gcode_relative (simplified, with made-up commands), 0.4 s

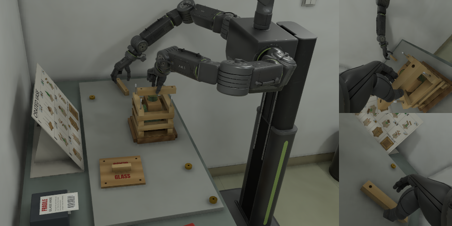R 538 -427 910, 0 0 -100, 98 19 0, 54, tips 13 7 105, 20 73 106, 5 73 106, -8 34 55, -18 32 50. L 465 19 1089, 18 0 -98, 0 100 0, 17, tips 13 -24 104, 20 -53 106, 5 -54 105, -9 -36 47, -18 -35 43. Base. Camera 770 1274 1788, -24 -82 -53, -97 25 5

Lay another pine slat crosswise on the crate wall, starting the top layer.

T1 G91 G1 X0.0 Y0.0 Z0.0 A0.0 B0.0 C0.0 S39.5
T1 M100 (thumb) 0.1 0.6 0.1
T1 M100 (index) 0.0 -1.4 -1.0
T1 M100 (middle) 0.0 -2.5 0.1
T2 G91 G1 X-0.1 Y0.0 Z-15.9 A0.1 B0.0 C0.3 S2.4
